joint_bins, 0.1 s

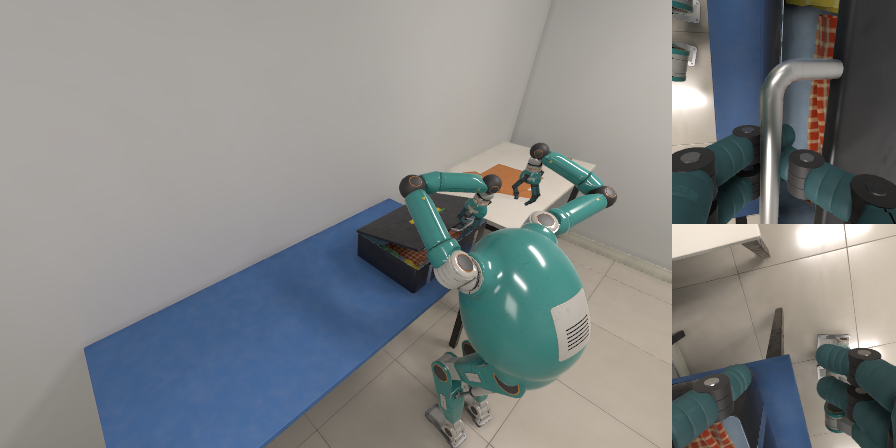R joints 135 129 -77 120 -64 114 25, 297 -456 252, 0 0 -100, -100 0 0, 41, tips 0 -30 145, 12 28 146, -12 29 147. L joints 147 30 -69 116 -70 95 129, 297 -68 232, 25 4 -97, 95 16 26, 0, tips 0 -2 140, 12 -2 143, -12 -2 144. Torso joints 365. Base. Camera -397 954 1011, 72 -41 -56, -51 -86 -1

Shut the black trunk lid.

128 128 128 128 128 128 128 82 128 128 128 128 128 128 128 128 128 122 126 125 132 124 122 132 0 128 128 128 128 128 128 128 128 128 128 128 128 128
